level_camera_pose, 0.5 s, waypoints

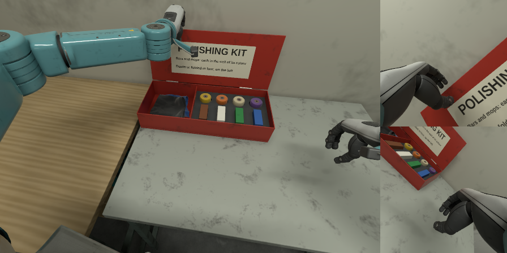R 375 404 267, 0 100 0, 10 0 100, 28, tips 15 25 124, 21 68 125, 4 68 125. L -33 252 641, 10 68 72, -10 73 -68, 34, tips 14 -23 124, 21 -71 125, 4 -71 125. Base. Head 20 49. Camera 1356, 0 75 66, 100 0 0
R594601317500600500510500600028t500500500i500500500m500500500 L492563410510568572490573432034t500500500i500500500m500500500 B500500500 E500500

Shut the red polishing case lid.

L492564416510568572490573432034i500501500
